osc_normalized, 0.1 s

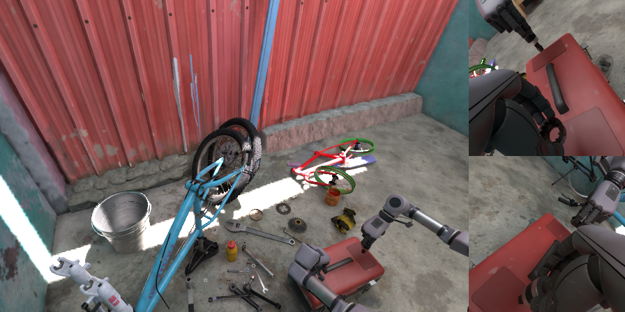R 411 -144 289, 0 0 -100, -1 100 0, 26, tips 15 25 124, 22 65 126, 5 67 125, -12 42 56, -28 40 51. L 457 135 259, 4 0 -100, 0 100 0, 32, tips 15 -22 124, 22 -69 125, 5 -70 125, -12 -42 56, -28 -39 51. Base. Camera 187 739 1335, 65 -41 -64, -53 -85 1

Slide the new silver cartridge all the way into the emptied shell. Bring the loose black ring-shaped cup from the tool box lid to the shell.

[0.002, 0.000, 0.045, 0.000, 0.000, 0.000, 0.77, 0.000, 0.000, 0.000, 0.000, 0.000, 0.000, 0.000, 0.000, 0.000, 0.000, 0.000, 0.000, 0.000, 0.000, 0.000, -0.007, 0.019, 0.090, 0.003, -0.107, 0.001, 0.64, 0.000, 0.000, 0.000, 0.000, 0.000, 0.000, 0.000, 0.000, 0.000, 0.000, 0.000, 0.000, 0.000, 0.000, 0.000, 0.000, 0.000, 0.000]
